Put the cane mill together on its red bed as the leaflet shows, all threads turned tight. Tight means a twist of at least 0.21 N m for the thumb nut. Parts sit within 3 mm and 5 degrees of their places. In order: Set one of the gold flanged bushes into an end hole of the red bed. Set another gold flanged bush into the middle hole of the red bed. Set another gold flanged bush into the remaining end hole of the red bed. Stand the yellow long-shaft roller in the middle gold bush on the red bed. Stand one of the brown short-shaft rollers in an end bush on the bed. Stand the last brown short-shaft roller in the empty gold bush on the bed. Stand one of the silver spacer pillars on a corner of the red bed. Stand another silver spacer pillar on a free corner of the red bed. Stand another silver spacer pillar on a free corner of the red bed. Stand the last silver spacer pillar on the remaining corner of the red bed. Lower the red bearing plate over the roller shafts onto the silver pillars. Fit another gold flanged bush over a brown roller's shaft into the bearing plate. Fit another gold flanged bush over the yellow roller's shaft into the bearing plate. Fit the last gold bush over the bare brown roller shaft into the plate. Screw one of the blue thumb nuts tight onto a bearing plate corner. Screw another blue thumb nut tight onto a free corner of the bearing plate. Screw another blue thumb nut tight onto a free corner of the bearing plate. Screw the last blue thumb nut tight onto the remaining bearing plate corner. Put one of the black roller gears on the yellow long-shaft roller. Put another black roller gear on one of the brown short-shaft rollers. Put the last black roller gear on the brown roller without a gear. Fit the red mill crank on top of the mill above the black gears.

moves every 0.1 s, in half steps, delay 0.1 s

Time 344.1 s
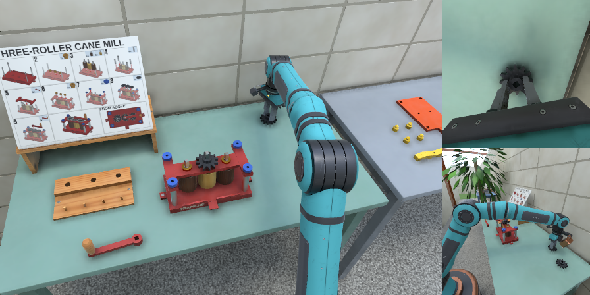C546 R555712503500600500450500586029

R461400424500510500500
R447402402500512500500
R437410382500516500500
R430418371500518500500
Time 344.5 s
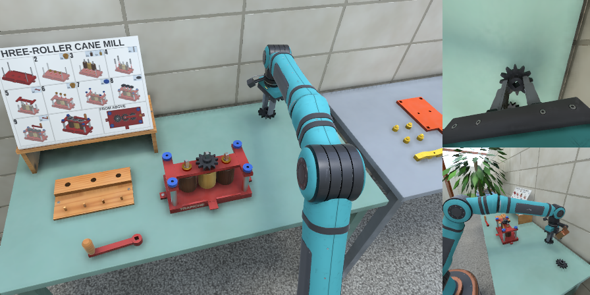C546 R549697493500600500454500589029

R427428364500520500500
R423436360500520500500
R422440356500520500500
R421442356500520500500
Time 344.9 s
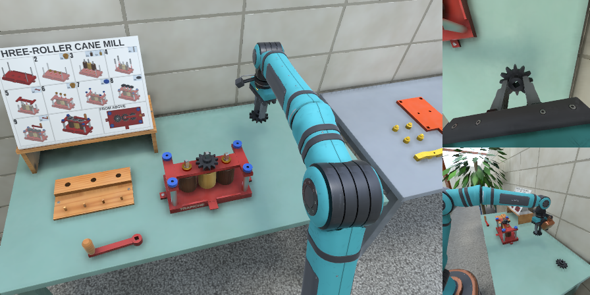C546 R538685472500600500464500593029

R422442355499520502500
R421444354499520502500
R423448352498518501500
R421456353498516499500
